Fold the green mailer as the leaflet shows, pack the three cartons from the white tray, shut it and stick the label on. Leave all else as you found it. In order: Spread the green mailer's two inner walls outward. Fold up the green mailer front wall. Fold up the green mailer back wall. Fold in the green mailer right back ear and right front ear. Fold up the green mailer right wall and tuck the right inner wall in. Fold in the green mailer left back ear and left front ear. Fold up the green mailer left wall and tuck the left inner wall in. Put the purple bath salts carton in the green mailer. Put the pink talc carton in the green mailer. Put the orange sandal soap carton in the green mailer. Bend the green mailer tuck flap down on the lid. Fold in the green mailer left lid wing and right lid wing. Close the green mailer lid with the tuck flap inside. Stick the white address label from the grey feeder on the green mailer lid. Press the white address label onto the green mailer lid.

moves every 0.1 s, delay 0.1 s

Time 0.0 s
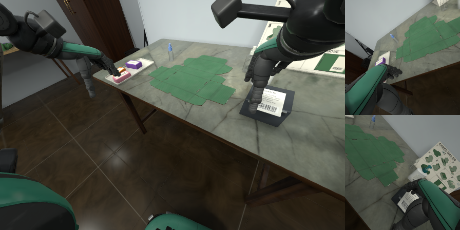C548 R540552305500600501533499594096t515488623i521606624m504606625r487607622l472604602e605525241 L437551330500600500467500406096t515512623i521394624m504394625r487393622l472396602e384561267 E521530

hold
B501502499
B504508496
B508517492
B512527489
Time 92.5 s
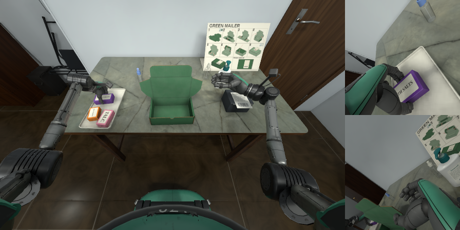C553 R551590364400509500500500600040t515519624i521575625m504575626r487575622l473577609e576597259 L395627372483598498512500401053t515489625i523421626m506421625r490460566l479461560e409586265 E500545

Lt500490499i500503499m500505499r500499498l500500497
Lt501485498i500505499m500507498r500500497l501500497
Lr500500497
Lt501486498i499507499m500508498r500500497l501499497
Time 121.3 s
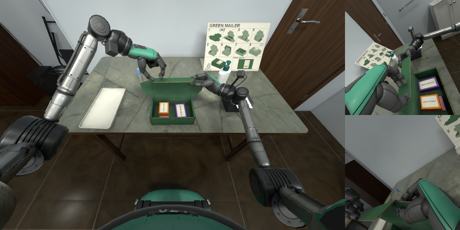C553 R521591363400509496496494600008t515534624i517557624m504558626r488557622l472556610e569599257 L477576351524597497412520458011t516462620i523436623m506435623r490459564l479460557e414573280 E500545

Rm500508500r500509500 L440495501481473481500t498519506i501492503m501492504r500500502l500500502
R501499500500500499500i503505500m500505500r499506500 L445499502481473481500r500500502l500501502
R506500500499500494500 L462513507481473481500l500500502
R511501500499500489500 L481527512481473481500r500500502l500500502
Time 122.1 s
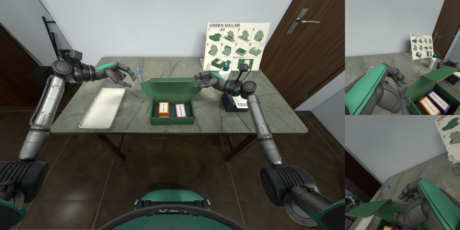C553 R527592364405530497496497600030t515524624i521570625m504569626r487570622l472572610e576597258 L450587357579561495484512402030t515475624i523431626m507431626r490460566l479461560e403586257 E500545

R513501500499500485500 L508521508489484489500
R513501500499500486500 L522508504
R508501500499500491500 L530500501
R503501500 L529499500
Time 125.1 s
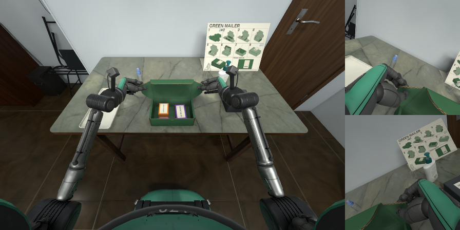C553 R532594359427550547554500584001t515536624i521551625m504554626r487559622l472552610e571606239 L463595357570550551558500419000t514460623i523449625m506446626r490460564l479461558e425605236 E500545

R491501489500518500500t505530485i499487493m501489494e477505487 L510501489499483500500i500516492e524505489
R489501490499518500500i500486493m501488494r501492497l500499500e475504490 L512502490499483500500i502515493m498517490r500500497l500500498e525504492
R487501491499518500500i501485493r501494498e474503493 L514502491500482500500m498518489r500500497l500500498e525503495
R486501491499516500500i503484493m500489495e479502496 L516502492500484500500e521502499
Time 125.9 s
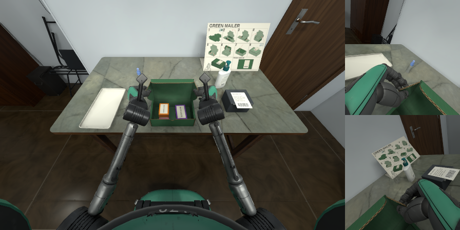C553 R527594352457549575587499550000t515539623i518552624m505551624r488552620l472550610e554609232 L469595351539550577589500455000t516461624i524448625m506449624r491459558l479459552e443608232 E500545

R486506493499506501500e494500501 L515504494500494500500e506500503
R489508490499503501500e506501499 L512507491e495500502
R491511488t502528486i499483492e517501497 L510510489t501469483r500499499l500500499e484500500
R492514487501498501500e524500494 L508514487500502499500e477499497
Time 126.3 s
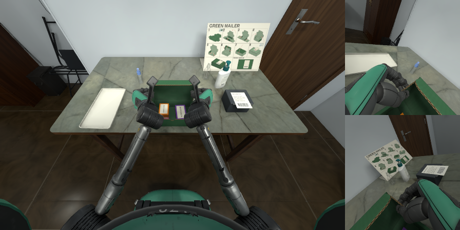C553 R524595349466549580592499540000t517540623i520554625m505553625r488552620l472550610e552609232 L472597348530549582594501466000t517461624i525447625m507448625r490458557l478458551e444608232 E500545

R493516487502497502500t500527486e527499492 L508517487502503498500e475499494
R492516487504495503500e529498491 L507520487503504497500e478499488
R492518488505494503500e525498487 L507522487503505497500t502469484m497517490r500499500
R492521489505495503500e516498484 L507524488504505497500
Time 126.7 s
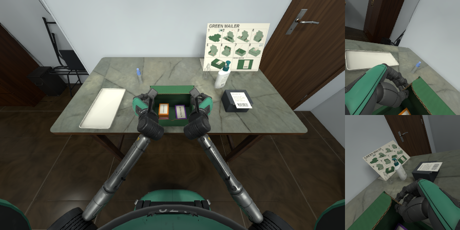C553 R524600344465544583592500539000t522540623i529554625m505552625r488552620l472550610e563608229 L472600343530543585594501466000t517460624i525446626m508447626r490457556l478458551e435608230 E500545

R491521491504496502500t496527487 L507524490504504498500
R491516495502496501500 L507518495
Rt500529485i491483493m500491495
L506508502
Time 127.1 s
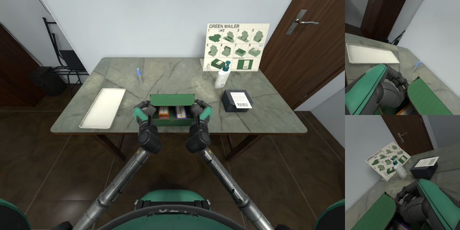C553 R524605340462536586592500540000t520539623i529554625m505553625r488552620l472550610e567608223 L472606339533536588594501465000t517460624i525446626m507447626r490457556l478459551e431608223 E500545

hold
Rt499522490i490484493m500493496
Rt499508497i496495498m500497498 L504507498
Rt500499500i501500500m500501500r500501500l500501500 L502507495
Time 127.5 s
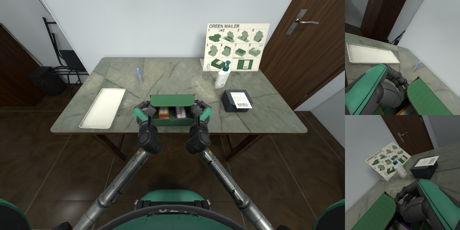C553 R524606340462535585591500541000t520540623i529555626m505553626r488552620l472550610e567608222 L472606339533536588594501465000t517460624i525446626m507447626r490457556l478459551e431608223 E500545

Rt500498500i503500499r500502500l500502500 L502506496
R497502502t500498500i501500499m500502500r500503500l500503500 L503505498498503500500
Rt499498500i501500499m500503500r500503500l500503500
R499501499499497499500t498495500i499504500m500508500r500507501l500507500
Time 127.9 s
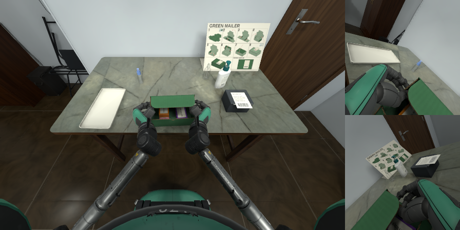C553 R523607340461536584591500542004t521537624i530558626m505554625r488553620l472552610e568608222 L472607337534536587593501464000t517460624i525446626m507447626r490457556l478459551e430608221 E500545

R503502491497490498500t496487500i496510499m500513500r500513501l500516500
R511503483494481497500t496484501i494516499m500512500r500512501l500518500
R526500484491475494500t496482501i491520498m499514500r500514501l500517500
R538495490490473492500t498482500i493519499m499515500r500516501l499519500
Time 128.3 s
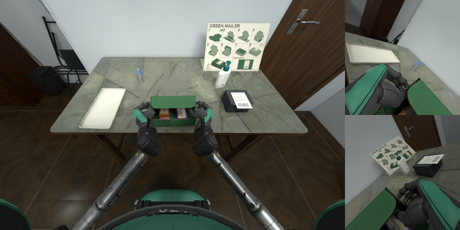C553 R524607336450541577584500554027t518526624i527569625m505566625r488565621l472567610e577605219 L473607337534536587593501463000t517461624i525447625m506447626r490457556l478459551e430608221 E500545

R529482499489473486500t499486500i497513501m499516500r500514501l500517499 L502505499
R508468507488476478500t499492500i500505501m500512500r499513500
R492459512487478472500i501500501l501505499
R487457512486479471500l500501500
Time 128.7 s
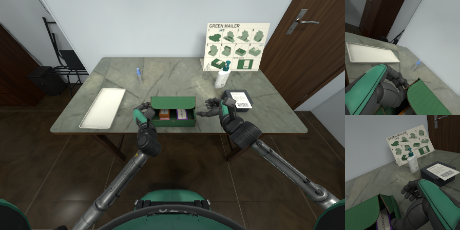C553 R533601334438562548558496581063t515507624i521588625m504584625r488583622l472588609e606587230 L472607337534536587593501463000t517461624i525447625m506447626r490457556l478459551e429608221 E500545

R483461512486478471500l500501500
R477466512487478472500
R462477514488478472500
R445491515489479473500
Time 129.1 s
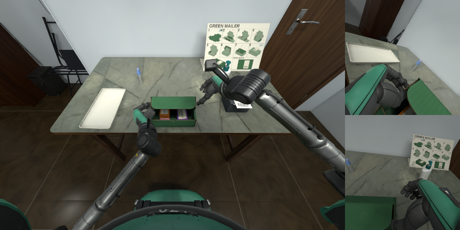C553 R527586338461590517529495596065t515507625i521587625m504587625r487587621l472590609e603578259 L473607337534536587593501463000t517461624i525447625m506448626r490457556l478459551e430608221 E500545

R438501513490481475500
R443505511491484478500e441479546
R461509506494489485500
R483514501
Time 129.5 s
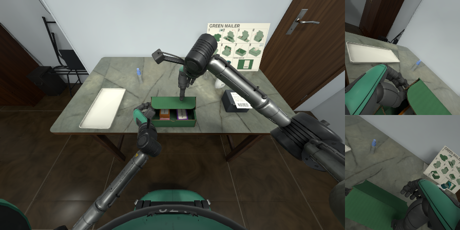C553 R506586342494600495501505600065t515507625i521587625m504587625r487587621l472590609e578571284 L473607337535536587593501463000t517461624i525447625m506448626r490457556l478459551e430608221 E500545

R498517498
R502517497
R501513498 Lt503468483m498516490
R500506499
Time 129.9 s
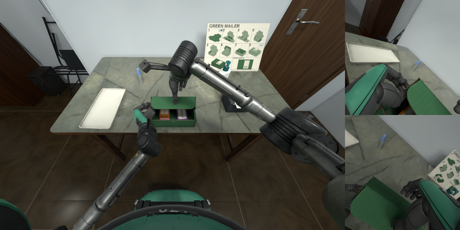C553 R501592342500600493498507600065t515507625i521587625m504587625r487587621l472590609e574572285 L473607337534536587593501463000t517461624i525447625m506448626r490457556l478459551e430608221 E500545

hold
hold
Rt501500500
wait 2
R500501501
hold
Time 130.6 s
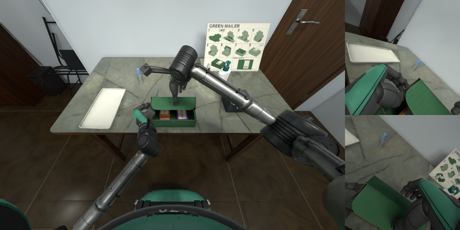C553 R501594341500600493498507600065t515507625i521587625m504587625r487587621l472590609e575572285 L473607337534536587593501463000t517461624i525447625m507448626r490457556l478459551e430608221 E500545

hold
Lt501469485i495516493m498515491
R500501499 Lt500484494i497508497m499507496
R500502499 Lt501500500i499500500m501500500
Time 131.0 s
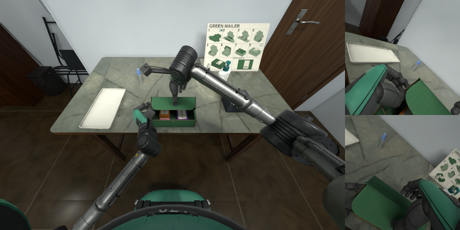C553 R501594342500600493498507600065t515506624i521587625m504587625r487587621l472590609e575572285 L473607337534536587593501463000t518461624i528448625m505449625r490457556l478459551e430608221 E500545

R500503499 Lt499500500i498499500m501498501
R500503499 Lt499501500i499498500m501497501
Rt501500499 L502502501499501500500t499501499i499498499m500497500
R501501499 L501502500499502500500t499503500i500497500m501496500
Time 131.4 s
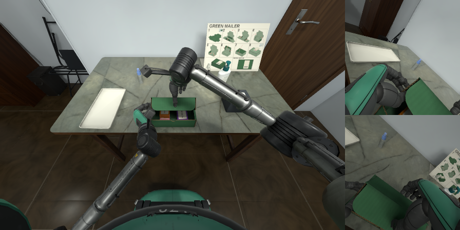C553 R501595341500600493498507600065t515507624i521587625m504587625r487587621l472590609e575573284 L473608337535537586593500462003t518463625i526445626m507446626r490457556l478459551e430607221 E500545

R501501499 L498502494497510501500t499509500i501490500m500488499r500500503l500501501
R500502499 L491502489494519503500t498511500i499486499m499486499r500502506l501502505
R499503498t500500501 L474498488491526506500t498507500i498489499m499490500r500501504l500501504
R499506496t499501501 L459495490489529509500i498496500m499497500r500502505l501501506e418458496
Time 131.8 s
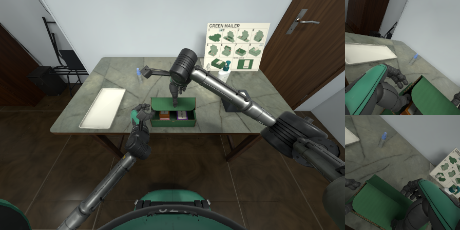C553 R501595340500600493498507600065t516507623i521587625m504587625r487587621l472590609e575573284 L471609334549543576584500446024t516472624i525433625m507433625r490458560l478460554e421605219 E500545

R499510494t499501501 L453489495489529512500i499501500r500501504e418444505
R500514493 L454485500489527514500i500502501m500501500r500502503l501501504e428436512
R501518492 L459485504491524517500r500500502l500500502e439429518
R502521491 L463486506495523519500r500500502e451423522
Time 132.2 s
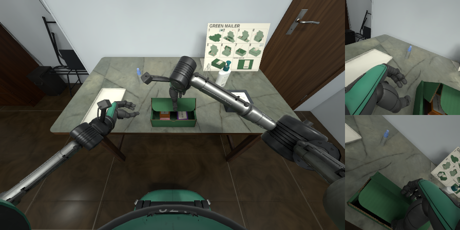C553 R501599338500600493498507600066t515506624i521587625m504587625r487587621l472590609e576575283 L453604331564563544556502417027t515474624i524432625m506432625r490460565l479461559e389584220 E500545

R501519492 L468489510500520522500
L474492514506518523500
Ri499500500m500499500 L477494516510517524500
Rt500502500 L478496516511518525500
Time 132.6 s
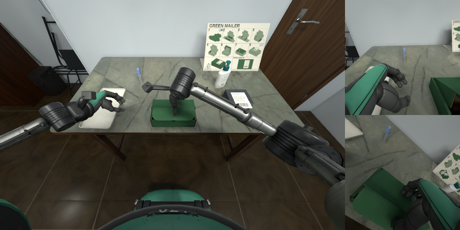C553 R501604336500600494498506600066t515506625i521587625m504587625r487587621l472590609e577577280 L440601335551581530527518406026t515474624i524432626m506433625r490460566l479461559e374557228 E500545

L479496516511518525500
Rm500499501 L479496516512517525500
Ri501500500 L479496515512517525500
Rm500498501 L479496515511517525500
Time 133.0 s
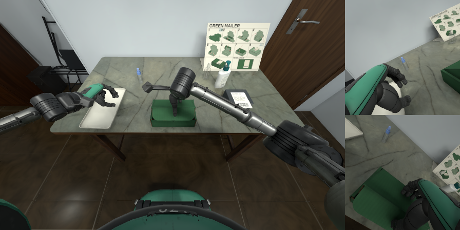C553 R501604336500600494498506600065t515506625i521587625m504587625r487587621l472590609e577577280 L430599341527590535492538408026t515474624i524432626m506433625r490460566l479461559e372549231 E500545

L485497511508513518500
L493499505504506508500
hold
hold
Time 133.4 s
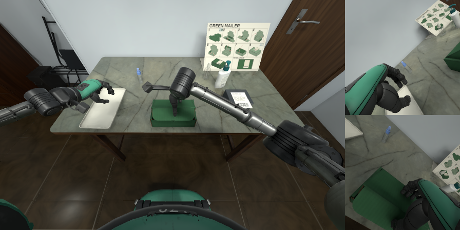C553 R501604336500600494498506600065t515507625i521587625m504587625r487587621l472590609e577577280 L425598345514591540471542414026t515474624i524432626m506433625r490460566l479461559e372547233 E500545

R503502496504501500500t500501500i500499500r500499500l500498500
R505502493509502500500t500499500i500493500m500493500r500493500l500493500
R505502494511502500500t500501500i500498500m500496500r500495500l500494500
R502502498509501500500t500508500i499497500m500498499l500497500
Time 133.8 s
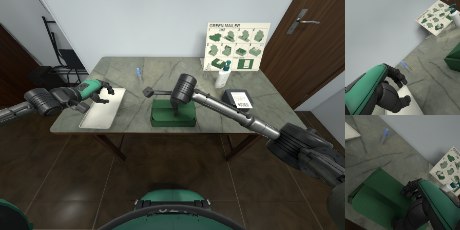C553 R503604334500600503499497600063t515506625i521584625m504586626r487583622l473585609e580578278 L425598345514591540471542414026t515474624i524432626m506433625r490460566l479461559e372547232 E500545

R500504500508500500500
R500504502508500500500t500508500i500497500m500498500r500498500l500498500
R500503502507500500500t500507500i500496500r500497500l500497500
R501503502505500500500i500496500m500497500r500496500l500497500
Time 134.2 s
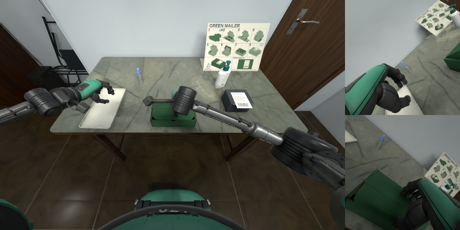C553 R503605335500599513500487599057t515511625i521582625m504585625r487582622l473583609e582580276 L425598345514591540471542414026t515474624i524432626m506433625r490460566l479461559e372547233 E500545

R501506500506500500500t500506500i500496500m500497500r500497500l500497500e504500497
R500508498507500500500t500506500i500496500m500497500r500497500
R500509497507500500500t500507499i500496500m500497500r500497500l500498500
R501509497507500500500l500498500
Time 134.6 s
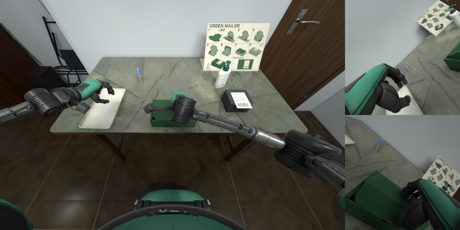C553 R503607335500597524500476597052t515513625i521579625m504582625r487577622l473579609e584580275 L425598345514591540471542414026t515474624i524432626m506433625r490460566l479461559e372547233 E500545

R501508497505500500500
R501508498502500500500
Ri500495499m500496499
R500507500500500499500r500498500
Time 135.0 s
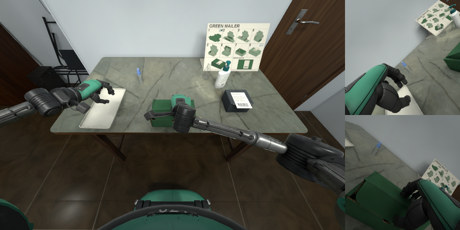C553 R503608335499595531499469595051t515515624i521580626m504583626r487578622l473577609e585582273 L425598345514591540471542414026t515474624i524432626m506433625r490460566l479461559e372547233 E500545

hold
hold
R501501502496501500500
R501496504494500500500
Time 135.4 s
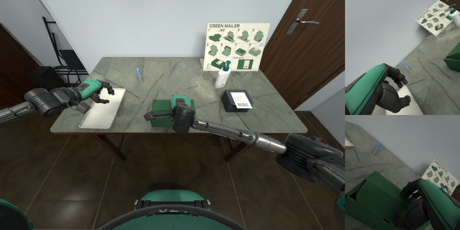C553 R503608334500595531499469595051t515515624i521580625m504583625r487578622l473577609e585582273 L425598345514591540471542414026t515474624i524432626m506433625r490460566l479461559e372547233 E500545

R501494507493500500500
R500492507493500500500t500506500i500495500m500496500l500499500
R500494506495500500500t500507500r500499500l500498500
R500497505497500500500t500508499
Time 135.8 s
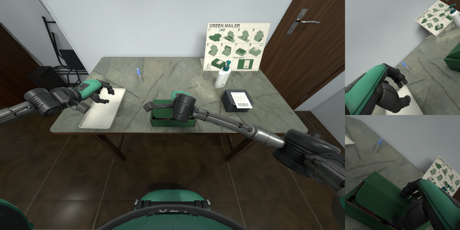C553 R503606336500598521499479598048t515514624i521577625m504579625r487576622l473577609e583580275 L425598345514591540471542414026t515474624i524432626m506433625r490460566l479461559e372547233 E500545

hold
R501500502
Rt501508500i500496500m500498500r500499500l500499500
hold
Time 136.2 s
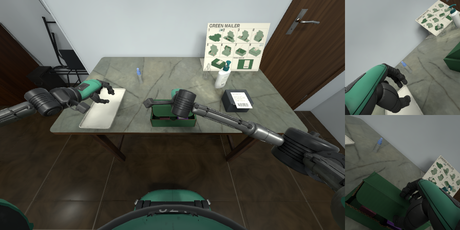C553 R503605337500598520499480598046t515516624i521576625m504578625r487575622l473575609e583580276 L425598345514591540471542414026t515474624i524432626m506433625r490460566l479461559e372547233 E500545

R500501501
hold
Rr500499500
R500502500
R500504499503500500500
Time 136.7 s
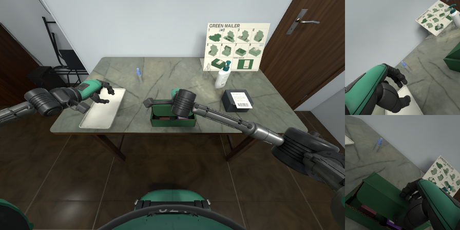C553 R503605337500598520499480598044t515517625i521576625m504577625r487574622l473575609e583580276 L425598345514591540471542414026t515474624i524432626m506433625r490460566l479461559e372547233 E500545

R500507497506500500500
R501510495508500500500t500506499r500499500
R500510495509500500500e506503493
R500510496509500500500
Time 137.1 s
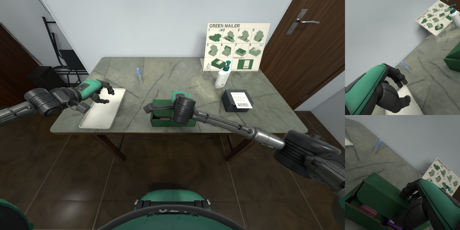C553 R503607337500596527499473596044t515517625i521576625m504577625r487574622l473575609e584581274 L425598345514591540471542414026t515474624i524432626m506433625r490460566l479461559e372547233 E500545

R500510497508500500500r500498500
R500508497506500500500
R500506498503500500500
R500504499501500501500
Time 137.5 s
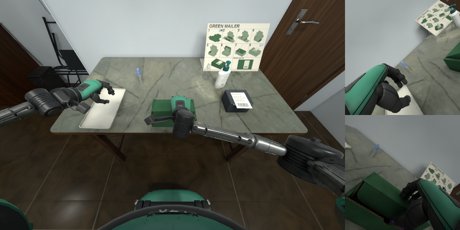C553 R503610336500592539499461592044t515518624i521576625m504577625r487573622l473575609e586582272 L425598345514591540471542414026t515474624i524432626m506433625r490460566l479461559e372547233 E500545

hold
hold
R500501499494500500500t500504500i500498500
R500500497488500500500t500501500i500499500m500499500r500499500
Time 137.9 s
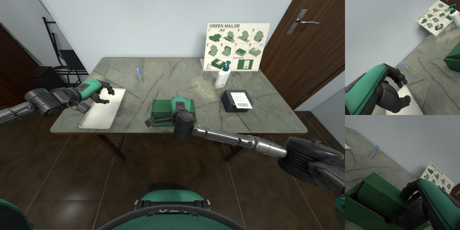C553 R503610335499592540500460592044t515518624i521576625m504577625r487573622l473575609e586583271 L425598345514591540471542414026t515474624i524432626m506433625r490460566l479461559e372547233 E500545

R500499496485500500500t500499500i500501500m500501500r500501500l500501500
R500498495485499500500i500501500r500501500l500502500
R500498496487499500500t500499500i500501500m500501500r500502500l500503500
R500498496489500500500t500497500i500501500r500503500l500503500
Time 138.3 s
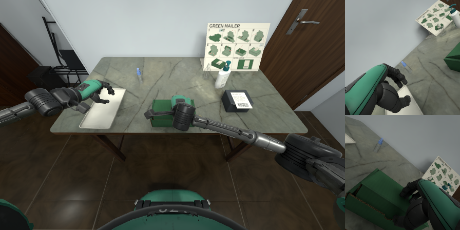C553 R503610333500597523499477597048t515516625i521578626m504581625r487575622l473576609e584582273 L425598345514591540471542414026t515474624i524432626m506433625r490460566l479461559e372547232 E500545

R500500495491501500500t500493500i500505500m500504500r500507500l500507500
R500503493493500500500t500489500i500511500m500510500r500513500l500511500
R500505492493500500500i500511499m500510499r500512499l500510500e500499502
R500505491493500500500i500509499
